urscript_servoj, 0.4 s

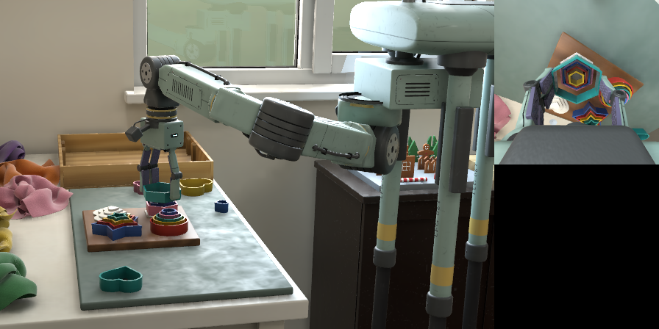R joints -47 103 76 112 -108 -98 82, 651 -83 89, 0 0 -100, -50 87 0, 74. Torso joints 617. Base. Camera 872 1527 547, -24 -94 -24, -97 24 2
servoj([-0.8289, 1.8017, 1.3224, 1.9634, -1.8821, -1.7059, 1.4336])
rq_move(98)
set_torso([0.617])
set_base([0.000, 0.000, 0.0000])

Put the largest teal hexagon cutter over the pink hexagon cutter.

servoj([-0.8344, 1.7651, 1.3795, 1.9981, -1.8271, -1.6607, 1.4237])
rq_move(111)
set_torso([0.619])
